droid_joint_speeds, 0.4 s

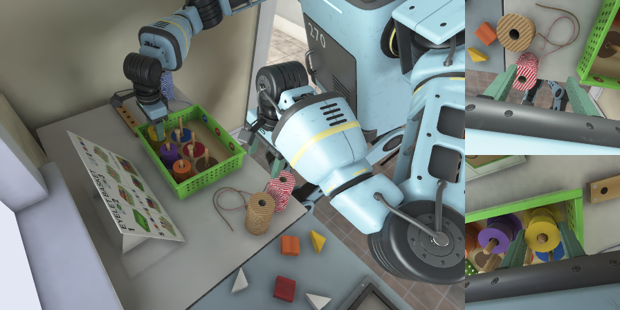R joints 95 10 -85 64 71 -81 33, 575 -52 765, 0 1 -100, 36 -93 -1, 48. L joints 77 52 -63 139 70 -104 98, 333 209 864, 0 1 -100, 32 -95 -1, 77. Torso joints 411. Base. Camera 534 567 1327, -22 -63 -75, -96 26 6

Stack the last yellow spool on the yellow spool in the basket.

[-0.05, -0.04, -0.02, -0.11, -0.03, 0.06, -0.05, 0.42, 0.04, -0.01, -0.05, 0.01, 0.01, 0.01, 0.10, 0.30, -0.002, 0.000, 0.000, 0.000]
